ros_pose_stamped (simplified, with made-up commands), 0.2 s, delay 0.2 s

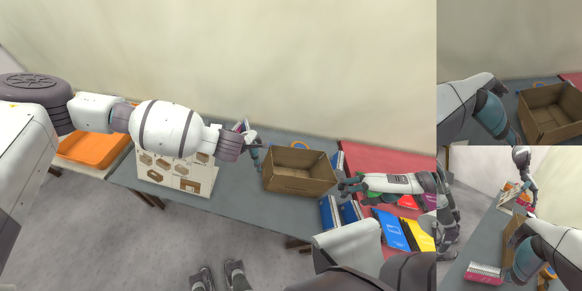R 175 -566 211, -1 8 -100, 66 75 6, 50, tips 21 23 153, 30 93 155, 6 93 154. L 427 -274 252, -19 -46 -87, -93 37 1, 119, tips 21 14 152, 30 -130 154, 6 -130 155. Base. Head -14 52. Camera 119 -19 769, 60 -15 -78, -25 -97 0
right_pose: {position: {x: 0.1755, y: -0.5658, z: 0.2115}, orientation: {x: -0.351, y: -0.935, z: -0.038, w: 0.017}}
right_gripper: {position: 0.0499}
right_thumb: {thumb_x: 0.0211, thumb_y: 0.0229, thumb_z: 0.1533}
right_index: {index_x: 0.0301, index_y: 0.0930, index_z: 0.1549}
right_middle: {middle_x: 0.0059, middle_y: 0.0934, middle_z: 0.1543}
left_pose: {position: {x: 0.4273, y: -0.2737, z: 0.2524}, orientation: {x: 0.542, y: -0.800, z: 0.141, w: 0.216}}
left_gripper: {position: 0.1190}
left_thumb: {thumb_x: 0.0211, thumb_y: 0.0137, thumb_z: 0.1519}
left_index: {index_x: 0.0302, index_y: -0.1295, index_z: 0.1536}
left_middle: {middle_x: 0.0058, middle_y: -0.1303, middle_z: 0.1550}
base: {forward: 0.0000, left: 0.0000, turn_left: 0.000}
head: {pan: -0.251, tilt: 0.902}

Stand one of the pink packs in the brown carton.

right_pose: {position: {x: 0.1597, y: -0.5491, z: 0.1757}, orientation: {x: -0.257, y: -0.966, z: -0.006, w: -0.001}}
right_gripper: {position: 0.0502}
right_thumb: {thumb_x: 0.0213, thumb_y: 0.0226, thumb_z: 0.1533}
right_index: {index_x: 0.0301, index_y: 0.0936, index_z: 0.1548}
right_middle: {middle_x: 0.0059, middle_y: 0.0935, middle_z: 0.1542}
left_thumb: {thumb_x: 0.0212, thumb_y: 0.0143, thumb_z: 0.1514}
left_index: {index_x: 0.0301, index_y: -0.1297, index_z: 0.1539}
left_middle: {middle_x: 0.0059, middle_y: -0.1305, middle_z: 0.1549}
base: {forward: 0.0001, left: 0.0000, turn_left: 0.000}
head: {pan: -0.253, tilt: 0.902}
